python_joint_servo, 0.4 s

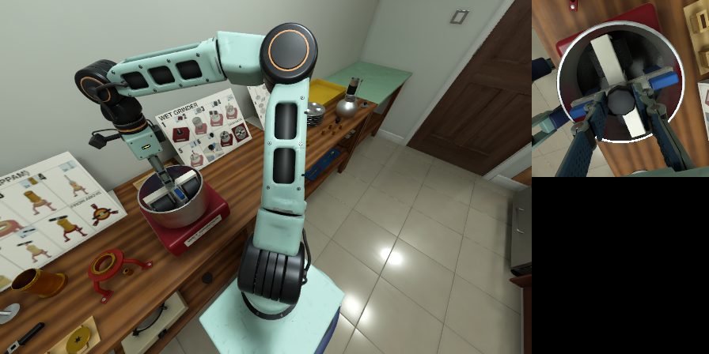R joints 60 46 94 107 134 -80 -39, 453 29 253, 0 2 -100, 99 -11 0, 38. Torso joints 339. Base. Camera -25 80 672, 45 -48 -75, -73 -68 0
arm.servo_j([1.051, 0.801, 1.642, 1.873, 2.340, -1.399, -0.680])
arm.gripper.move(0.038)
torso.move(0.339)
base.move(0.000, 0.000, 0.000)

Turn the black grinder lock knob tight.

arm.servo_j([1.053, 0.582, 1.476, 1.880, 2.533, -1.271, 0.072])
arm.gripper.move(0.027)
